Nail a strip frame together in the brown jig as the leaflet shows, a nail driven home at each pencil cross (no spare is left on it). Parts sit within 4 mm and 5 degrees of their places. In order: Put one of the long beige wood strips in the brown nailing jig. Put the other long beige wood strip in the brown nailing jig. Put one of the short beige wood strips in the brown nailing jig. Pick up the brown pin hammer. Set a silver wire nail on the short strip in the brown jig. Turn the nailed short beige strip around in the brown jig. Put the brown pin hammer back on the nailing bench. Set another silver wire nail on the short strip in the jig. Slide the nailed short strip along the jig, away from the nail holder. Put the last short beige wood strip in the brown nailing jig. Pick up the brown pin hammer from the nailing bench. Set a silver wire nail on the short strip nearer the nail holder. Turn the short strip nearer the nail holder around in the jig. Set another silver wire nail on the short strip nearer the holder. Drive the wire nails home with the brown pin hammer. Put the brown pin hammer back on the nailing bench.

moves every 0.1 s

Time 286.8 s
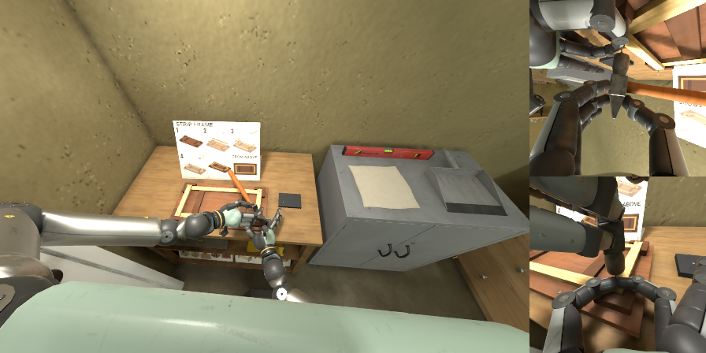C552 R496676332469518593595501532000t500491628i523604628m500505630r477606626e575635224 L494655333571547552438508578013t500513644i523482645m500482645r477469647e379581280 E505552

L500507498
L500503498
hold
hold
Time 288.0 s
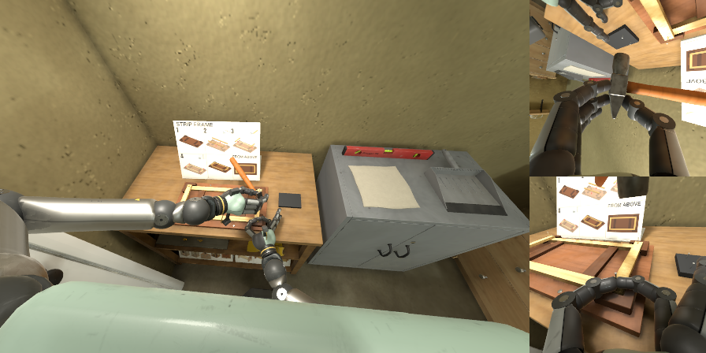C552 R496676332469518593595501532000t500491628i523604628m500505630r477606626e575635224 L499635336571547552438508578013t500513644i523482645m500482645r477469647e377573283 E505552

L503488501
hold
hold
L486558490
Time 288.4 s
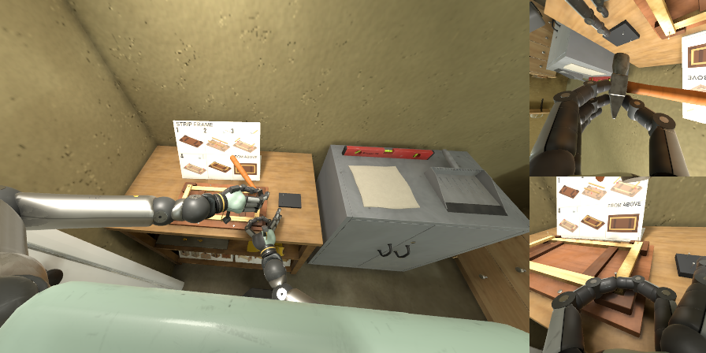C552 R496676332469518593595501532000t500491628i523604628m500505630r477606626e575635224 L499634336572546552438508578013t500513644i523482645m500482645r477469647e377571284 E505552

L473605481e511544489
L488541488e504516496
L516435509e494474507
L522426511
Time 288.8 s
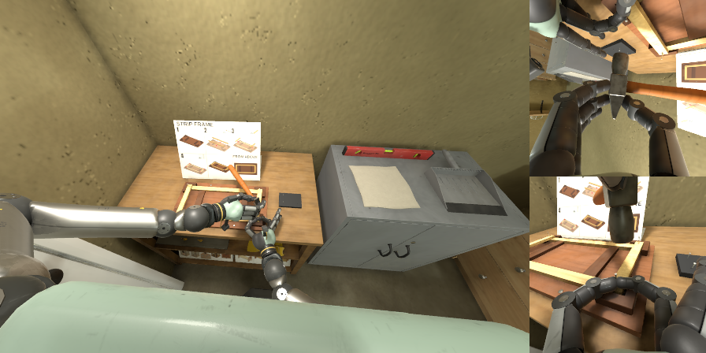C552 R496676332469518593595501532000t500491628i523604628m500505630r477606626e576635224 L498639335572546553438508578013t500513644i523482646m500482645r477469647e378576282 E505552

L512464503
hold
L500497499
L499499499
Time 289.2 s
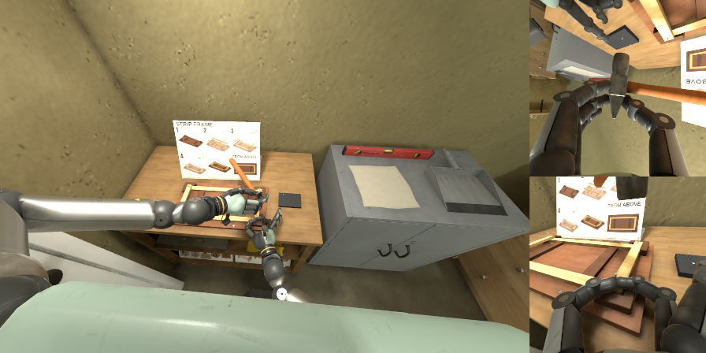C552 R496676332469518593595501532000t500491628i523604628m500505630r477606626e576635224 L498636335571547552438508578013t500513644i523482646m500482645r477469647e377572283 E505552

L498508497
L496520495
L494530494
L492534494
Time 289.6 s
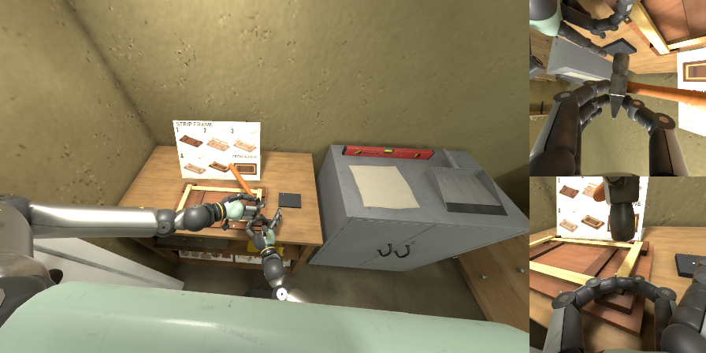C552 R496676332469518593595501532000t500491628i523604628m500505630r477606626e575635224 L496646334571547552438508578013t500513644i523482646m500482645r477469647e377576282 E505552

L493530494
L495523495e505509501
L497515496
L499508498
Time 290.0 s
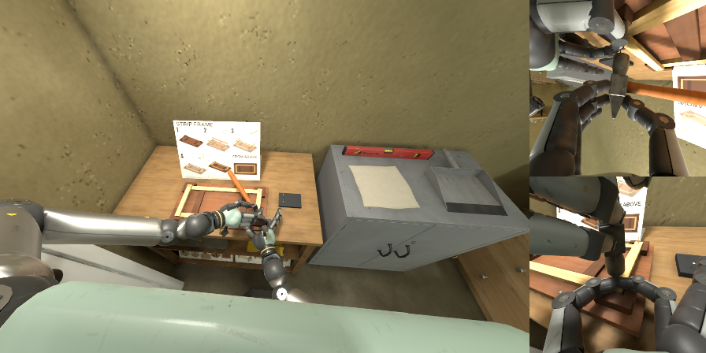C552 R496676332469518593595501532000t500491628i523604628m500505630r477606626e576635224 L494656333572547552438508578013t500513644i523482646m500482645r477469647e379580282 E505552

L501504498
hold
hold
L502492500
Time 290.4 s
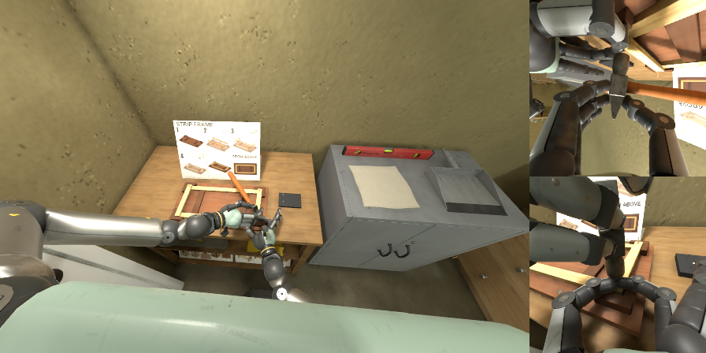C552 R496676332469518593595501532000t500491628i523604628m500505630r477606626e575635224 L494656333572547552438508578013t500513644i523482646m500482645r477469647e380581282 E505552

L505482502
L509470504
L510464504
L510463505
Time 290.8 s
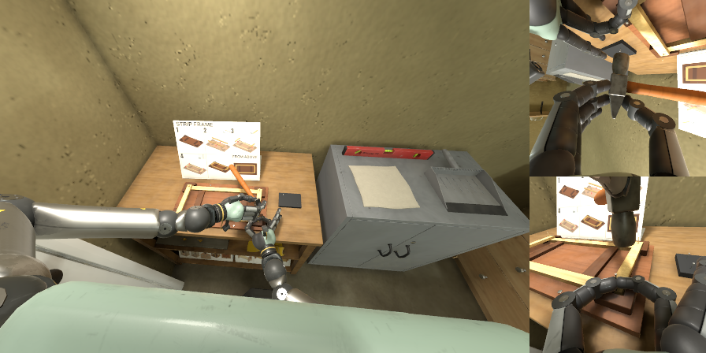C552 R496676332469518593595501532000t500491628i523604628m500505630r477606626e575635224 L497644334571547552438508578013t500513644i523482646m500482645r477469647e378577282 E505552

L509465504
L508472503e500487506
L506480502
L504489501
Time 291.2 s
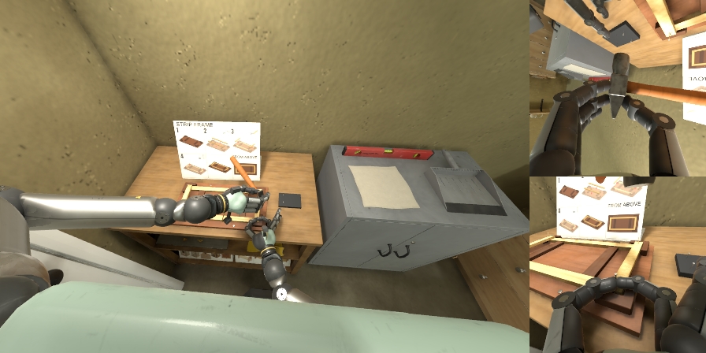C552 R496677332469518593595501532000t500491628i523604628m500505630r477606626e575635224 L500634336571547552438508578013t500513644i523482646m500482645r477469647e378572284 E505552

hold
hold
L500498498500498500500
L499498497500496500500
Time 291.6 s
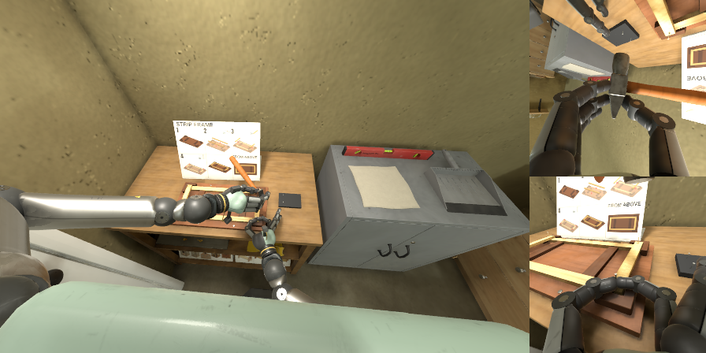C552 R496676332469518593595501532000t500491628i523604628m500505630r477606626e575635224 L499634336570547553436509577013t500513644i523482646m500482645r477469647e378572284 E505552

L499498496499496500500
L499498497499497501500
L500498498500498501500
L501498499
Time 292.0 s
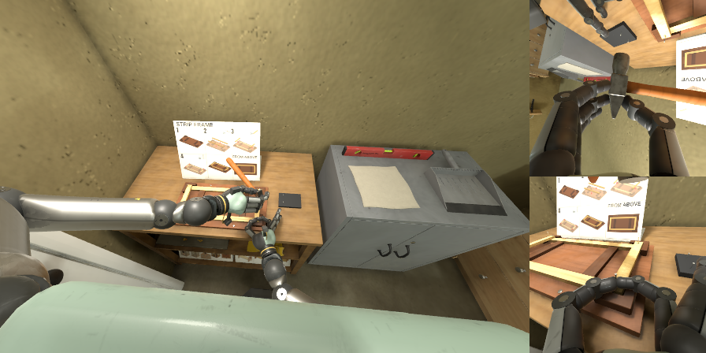C552 R496676332469518593595501532000t500491628i523604628m500505630r477606626e575635224 L499634335568548556433509574013t500513644i523482646m500482645r477469647e377572284 E505552

hold
hold
L486555490500500500500
L473605482e510543488
L486547488e504518495
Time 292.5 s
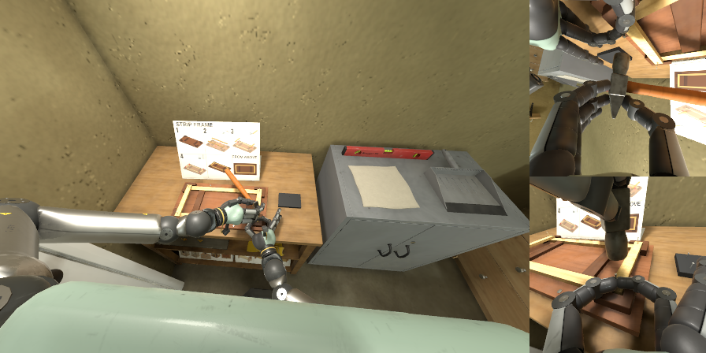C552 R496676332469518593595501532000t500491628i523604628m500505630r477606626e575635224 L493656332568548555433510574013t500513644i523482646m500482645r477469647e379582281 E505552

L516438508e494475508
L522424511
L512460504
hold
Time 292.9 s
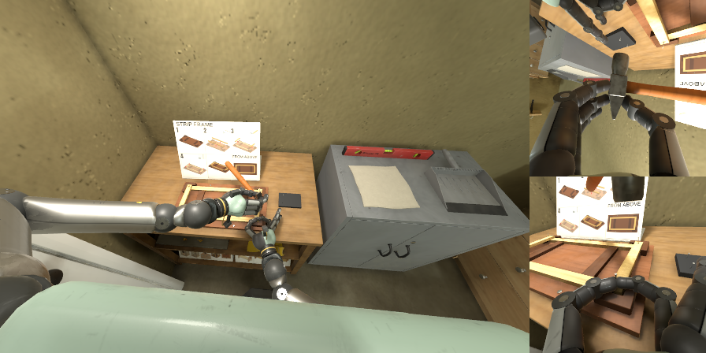C552 R496676332469518593595501532000t500491628i523604628m500505630r477606626e575635224 L498636335568548555433509574014t500513644i523482646m500482645r477469647e377573283 E505552

hold
hold
hold
hold
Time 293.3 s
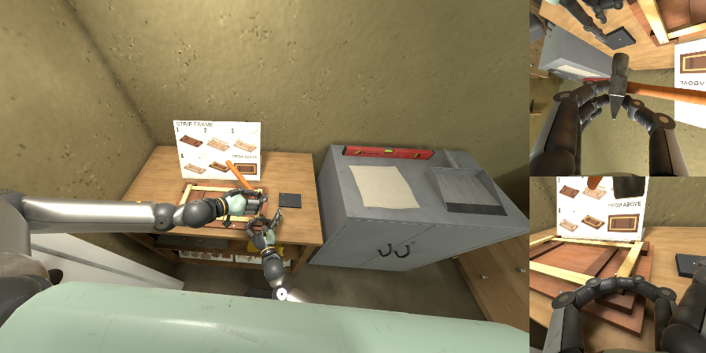C552 R496676332469518593595501532000t500491628i523604628m500505630r477606626e576635224 L498636335568548555433509574014t500513644i523481646m500482645r477469647e378573283 E505552

hold
L503496500501503500500
L503494501502506500500
L503494501501506501500
